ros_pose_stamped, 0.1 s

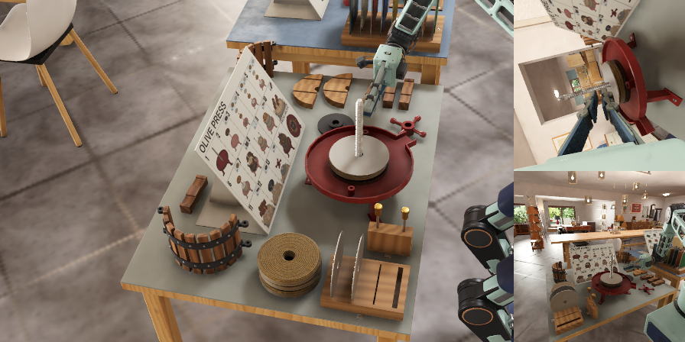R 476 -69 173, 19 96 -19, -1 -19 -98, 10. Base. Camera 306 1280 1274, 25 -68 -69, -96 -26 -9
pose: {position: {x: 0.4764, y: -0.0686, z: 0.1732}, orientation: {x: -0.769, y: 0.064, z: -0.068, w: 0.632}}
gripper: {position: 0.0100}
base: {forward: 0.0000, left: 0.0000, turn_left: 0.000}

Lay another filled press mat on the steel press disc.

pose: {position: {x: 0.5205, y: -0.0489, z: 0.1937}, orientation: {x: -0.821, y: -0.019, z: -0.022, w: 0.570}}
gripper: {position: 0.0500}
base: {forward: 0.0001, left: 0.0001, turn_left: 0.000}
